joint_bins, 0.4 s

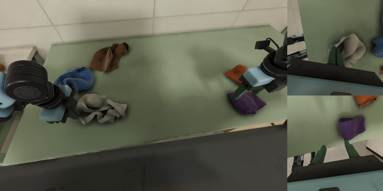R joints 138 83 -107 133 88 -97 45, 359 -395 937, 1 -14 -99, 6 -99 14, 60. L joints 100 56 -80 129 79 -92 157, 393 223 862, 0 -2 -100, 100 -9 0, 2. Torso joints 392. Base. Head -8 58. Camera 188 -10 1280, 52 -7 -85, -14 -99 0

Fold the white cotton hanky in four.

132 111 128 109 158 129 173 138 134 130 144 126 153 130 122 0 128 128 128 128 128 128
